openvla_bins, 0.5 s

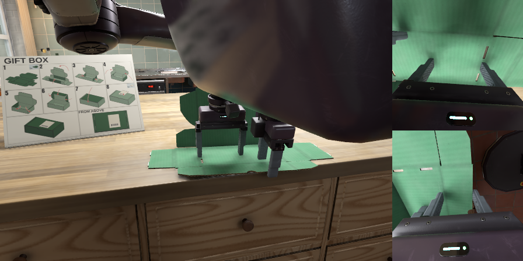R 167 76 593, 0 89 46, 10 46 -88, 61. L 64 54 672, 1 91 40, -100 4 -8, 99. Base. Camera 268, -2 -95 -30

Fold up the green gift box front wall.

127 113 129 129 129 128 138 128 128 127 128 128 127 229 128 128 128
